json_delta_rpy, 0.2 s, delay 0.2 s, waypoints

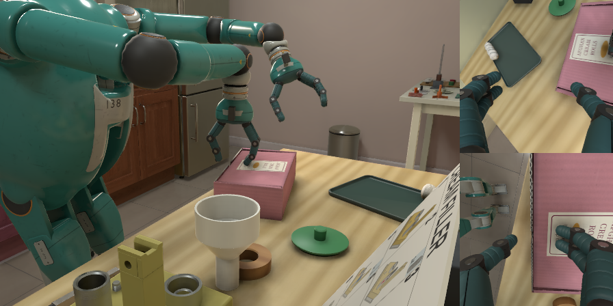R 433 7 90, -3 0 -100, 100 4 -3, 55, tips 0 -36 145, 12 35 146, -12 36 146. L 586 143 194, 44 -48 -76, -90 -25 -36, 100, tips 0 59 146, 12 -58 147, -12 -58 147. Base. Camera 651 -939 403, -22 93 -30, 97 23 0

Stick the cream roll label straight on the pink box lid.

{"right": {"position": {"x": 2.3, "y": -9.7, "z": 40.0}, "rotation": {"roll": 0.1, "pitch": 0.4, "yaw": 0.1}, "grip": 0.44, "thumb": {"thumb_x": 0.0, "thumb_y": -0.2, "thumb_z": 0.0}, "index": {"index_x": 0.0, "index_y": 0.4, "index_z": 0.3}, "middle": {"middle_x": 0.0, "middle_y": -0.1, "middle_z": 0.5}}, "left": {"position": {"x": 0.1, "y": 0.2, "z": -1.6}, "rotation": {"roll": 0.0, "pitch": 0.1, "yaw": 0.0}, "thumb": {"thumb_x": 0.0, "thumb_y": 0.4, "thumb_z": 0.3}, "index": {"index_x": 0.0, "index_y": -0.5, "index_z": -0.4}, "middle": {"middle_x": 0.0, "middle_y": 0.3, "middle_z": 0.1}}, "base": {"forward": -0.1, "left": -0.6, "turn_left": 0.0}}
